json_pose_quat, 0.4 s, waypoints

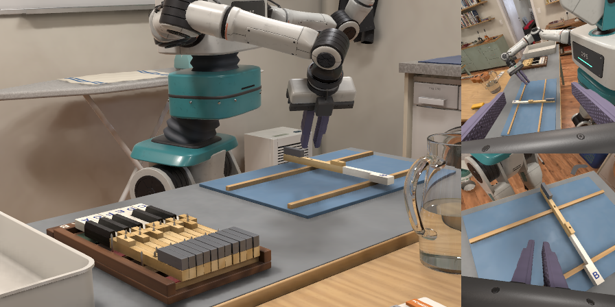R 437 -318 114, -34 50 -79, 83 56 0, 16. L 382 221 466, -12 -92 -38, -97 18 -13, 128. Base. Camera 970 -1731 423, -45 87 -22, 89 45 -3
{"right": {"position": [0.437, -0.318, 0.114], "rotation": [0.283, -0.444, -0.837, -0.149], "gripper": 0.016}, "left": {"position": [0.382, 0.221, 0.466], "rotation": [0.391, 0.502, -0.663, 0.395], "gripper": 0.128}, "base": [0.000, 0.000, 0.000]}

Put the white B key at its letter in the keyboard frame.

{"right": {"position": [0.459, -0.211, 0.099], "rotation": [0.297, -0.242, -0.921, -0.077]}}
